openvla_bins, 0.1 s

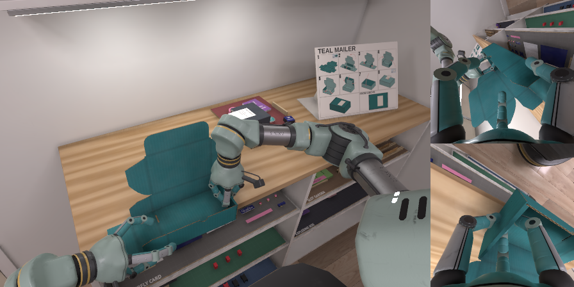R 30 161 800, -3 78 62, -87 29 -41, 1, tips 0 -10 143, 5 6 142, -6 6 142. L -135 231 639, 70 -3 72, -29 90 31, 88, tips 0 53 147, 44 -26 146, -45 -26 146. Base. Camera 650, 3 -79 -62

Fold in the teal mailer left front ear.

128 128 128 128 128 128 31 128 128 128 128 128 128 128 128 128 125 123 135 128 131 130 149 128 129 128 134 125 129 121 123 129 128 128 128
